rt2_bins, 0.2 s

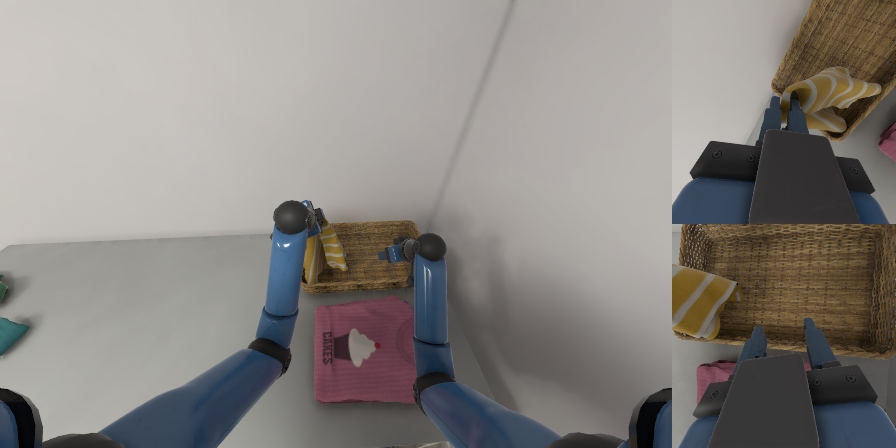R 616 -183 1007, 57 22 -79, 29 -95 -6, 52. L 643 65 1137, 73 -13 -68, -67 -36 -65, 13. Base. Head 0 42. Camera 114 0 1601, 74 0 -67, 0 -100 0

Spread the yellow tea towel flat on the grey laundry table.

0 115 127 133 132 118 136 115 121 130 148 108 123 135 237 128 128 128 128 128
